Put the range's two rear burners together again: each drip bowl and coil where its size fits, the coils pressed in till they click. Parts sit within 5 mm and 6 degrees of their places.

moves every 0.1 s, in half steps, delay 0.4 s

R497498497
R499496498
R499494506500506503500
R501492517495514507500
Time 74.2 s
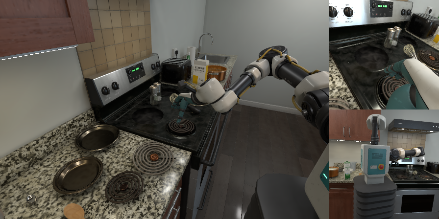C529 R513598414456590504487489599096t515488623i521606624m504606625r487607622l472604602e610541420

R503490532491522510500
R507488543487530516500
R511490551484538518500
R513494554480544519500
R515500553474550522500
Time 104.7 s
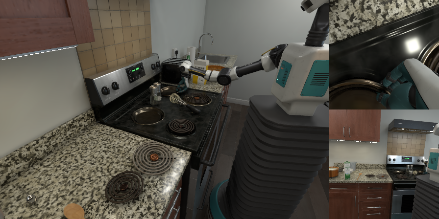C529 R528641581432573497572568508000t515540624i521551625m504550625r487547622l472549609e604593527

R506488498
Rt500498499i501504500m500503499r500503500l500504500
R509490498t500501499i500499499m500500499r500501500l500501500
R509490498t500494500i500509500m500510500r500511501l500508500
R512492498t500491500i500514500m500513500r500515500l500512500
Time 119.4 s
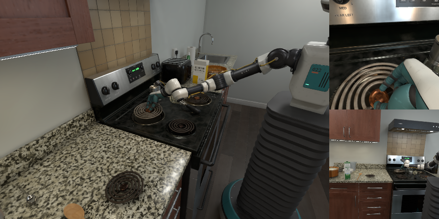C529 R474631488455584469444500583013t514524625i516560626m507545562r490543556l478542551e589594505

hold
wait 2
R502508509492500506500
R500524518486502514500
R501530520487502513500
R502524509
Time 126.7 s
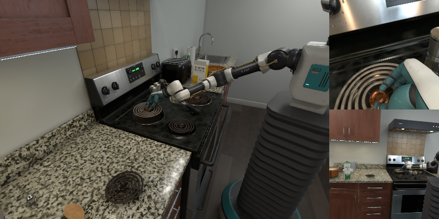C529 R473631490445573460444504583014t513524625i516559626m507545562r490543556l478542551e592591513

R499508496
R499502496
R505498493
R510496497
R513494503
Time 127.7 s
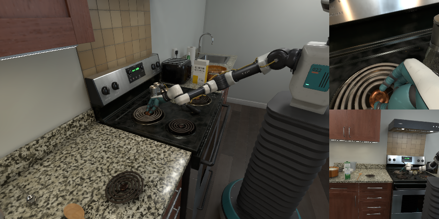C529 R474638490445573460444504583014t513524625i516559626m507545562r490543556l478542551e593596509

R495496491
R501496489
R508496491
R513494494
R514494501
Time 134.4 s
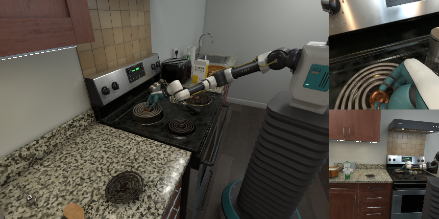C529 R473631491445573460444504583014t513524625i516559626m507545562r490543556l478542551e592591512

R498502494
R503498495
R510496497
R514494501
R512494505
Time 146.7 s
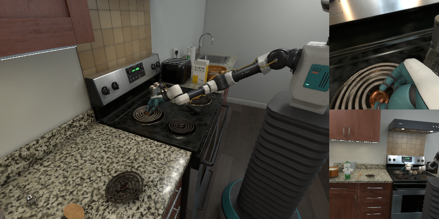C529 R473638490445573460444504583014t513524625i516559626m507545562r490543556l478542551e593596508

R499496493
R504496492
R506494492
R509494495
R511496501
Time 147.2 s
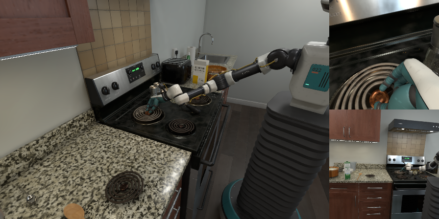C529 R473638491445573459444504583014t513524625i516559626m507545562r490543556l478542551e593596508

R509494505
R505494506
R499494506
R497496503
R496496498
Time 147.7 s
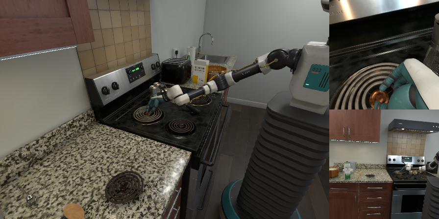C529 R473638490445573460444504583014t513524625i516559626m507545562r490543556l478542551e593596508

R502498496
R506496495
hold
hold
hold
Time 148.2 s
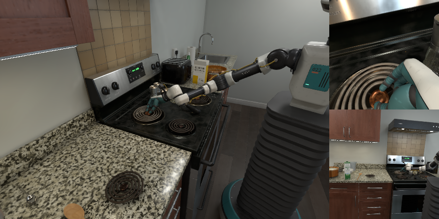C529 R473639491445573460444504583014t513524625i516559626m507545562r490543556l478542551e593596508

R504478499
R504460499
R503452500
R503458500
R504474499
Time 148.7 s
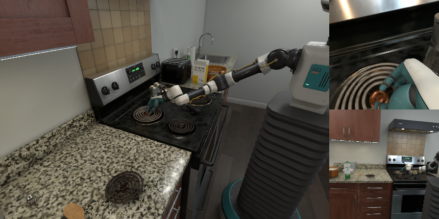C529 R473639491445573460444504583014t513524625i516560626m507545562r490543556l478542551e593597508

R504486499
hold
hold
R502508499
R503522500
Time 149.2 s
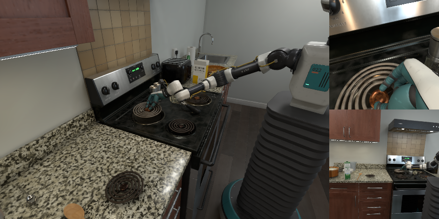C529 R473631491445573460444504583014t513524625i516559626m507545562r490543556l478542551e592591512

R504528499
R504522499
R501510494
R498502494
R503496495
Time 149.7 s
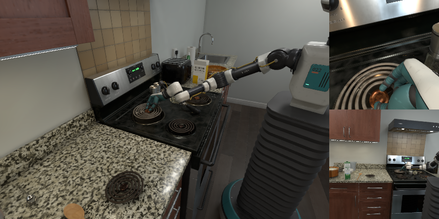C529 R473634491445573460444504583014t513524625i516560626m507545562r490543556l478542551e592593511

R510496497
R513494503
R511494507
R506494508
R501496507
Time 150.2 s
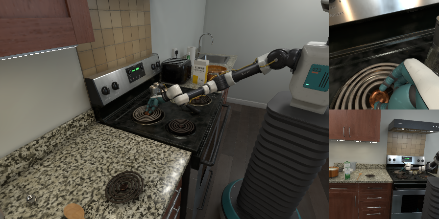C529 R473638490445573460444504583014t513524625i516559626m507545562r490543556l478542551e593597507

R495496504
R493496498
R496494493
R501496489
R508494491
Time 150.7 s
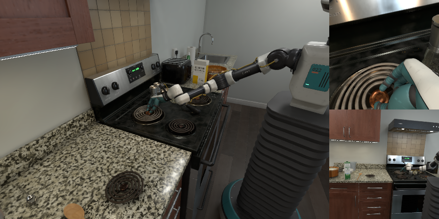C529 R473638491445573460444504583014t513524625i516560626m507545562r490543556l478542551e593595509

R512494495
R513494503
R511496507
R506496508
R501496507
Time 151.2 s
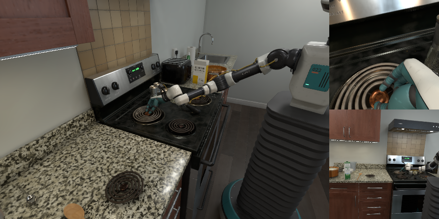C529 R473638490445573460444504583014t513524625i516559626m507545562r490543556l478542551e593597507

R495494504
R493494498
R499496496
R506498492
hold
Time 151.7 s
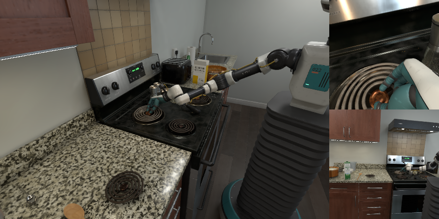C529 R473638491445573460444504583014t513524625i516559626m507545562r490543556l478542551e593596509

hold
hold
R501492494
R498490488
R497490490
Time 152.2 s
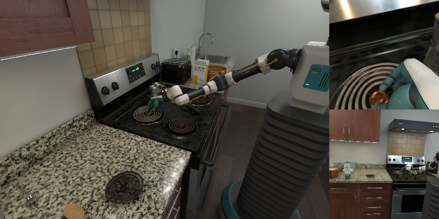C529 R473639490445573460444504583014t513524625i516559626m507545562r490543556l478542551e593597508

R499494493
R503498497
R506498498
R507498499
R507498502
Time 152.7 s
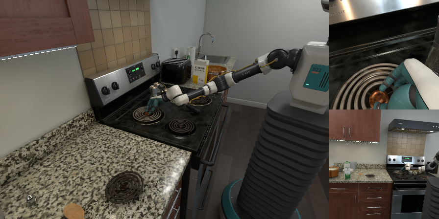C529 R472638489445573459444504583014t513523625i516559626m507545562r490543556l478542551e592597506

R505498503
R502498506
R501498504
R498498501
R499498498
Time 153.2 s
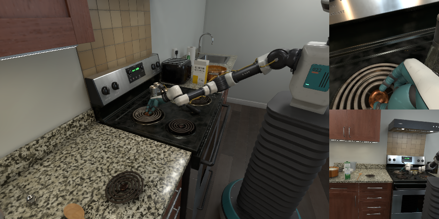C529 R473638489445573459444504583014t514523625i516559626m507545562r490543556l478542551e593597506

R499498496
R500500497
R504504499
hold
hold
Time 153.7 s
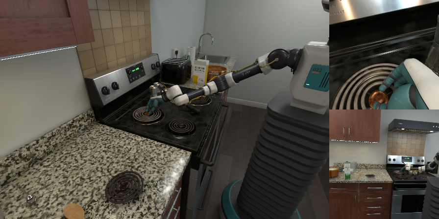C529 R472638489445573459444504583014t514523625i516558625m507545562r490543556l478542551e592598506

R506510498504500502500t503527492i504477490m500500501
R509518495508500504500t504539484i506466481r500500501
R509532495t506544481i509461477
R509544498503502500500i509460476
R504544499r500500499
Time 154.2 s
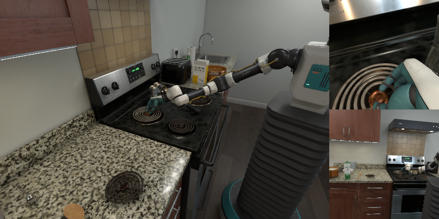C529 R472638489445573459444503583014t514523625i516558626m507545562r490543556l478542551e592598506

Rm500500499
R502526499499504493500
R500512500497504490500
R500498500495502491500
R502488499495502494500
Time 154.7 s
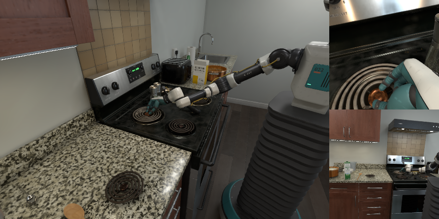C529 R473639489442572461443498582013t517525625i517560626m507545563r490543557l478542551e593600504

R503480497
R505474496
R505472496
hold
hold
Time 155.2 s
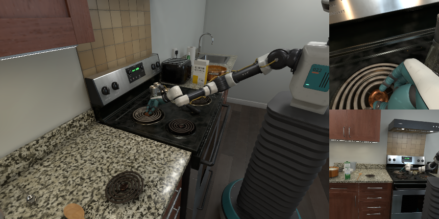C529 R473639489445573460444502583013t515524625i516559626m507545562r490543556l478542551e593598506

R506486501
R506498501i509460476
R509522505t506521491i503487491m500500502r500499502l500499501
Rt505501499i498510502m500498506r500499504l500499503
Rt504488503i496526506m500497508r500497507l501497506
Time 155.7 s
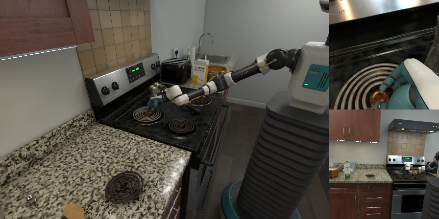C529 R472637488445573460444503583000t513536622i518544620m507545562r490543556l478542551e593597507

Rt504486503i497525505m499499508r500498507l501498507
hold
Rt500492501m500501503
Rt499495500m500500502r500500502
Rt499497500
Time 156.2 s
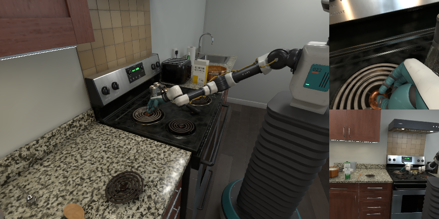C529 R473638489445573460444503583000t514536622i517553622m507543568r490541560l478540554e593598506

Rt499500500
R502492499t500501500
R502472496t500502500
R501450492500500497500
R497436468502498493500
R492440447504498489500
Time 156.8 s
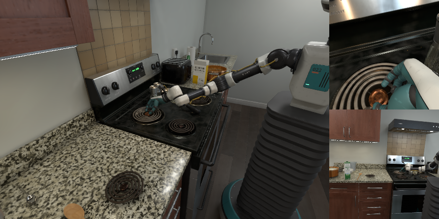C529 R473639489445573460444503583020t515522624i515570625m506543574r490540566l479539559e593598506

R490450438504498489500
R492464450502498490500
R497480471
R500492490500500497500
R503496500
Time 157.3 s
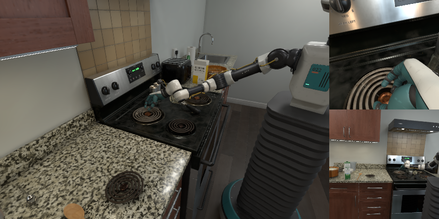C529 R472628483448576460443505582018t515524624i515570625m506543574r490540566l479539559e589595505

hold
hold
B501499504
B503498514
B505495528
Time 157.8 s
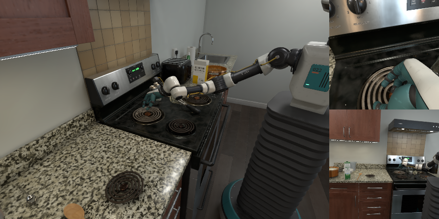C529 R471624477453579461443507582018t515524624i515570625m506543574r490540566l479539559e586596497

B508492542
B511490555
B513489565
B514488571
B515487575
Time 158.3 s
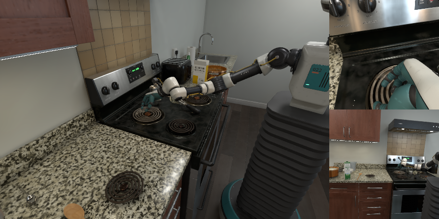C529 R468624468454578459440507580018t515524624i515570625m506543574r490540566l479539559e582596494

B515487575
B514488570
B512489562
B510491553
B508493540
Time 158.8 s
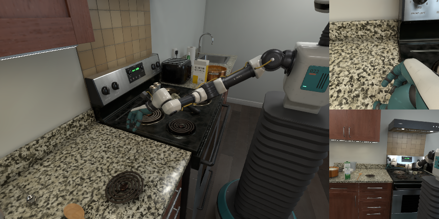C529 R457624416465579449423507563018t515524624i515570625m506543574r490540566l479539559e563596468

B505496525
hold
hold
hold
hold
